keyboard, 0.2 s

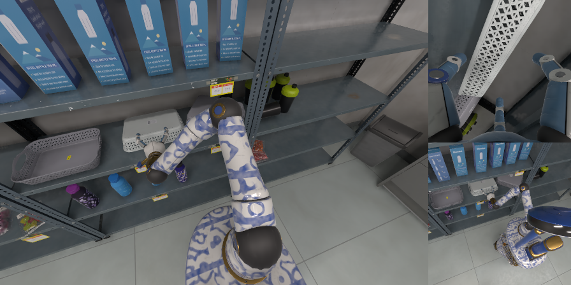R -286 585 532, -33 26 91, -8 -96 25, 125, tips 0 -71 147, 61 35 147, -61 35 147. Base. Camera 1063, 0 75 66, 100 0 0

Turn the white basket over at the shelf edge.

> f12
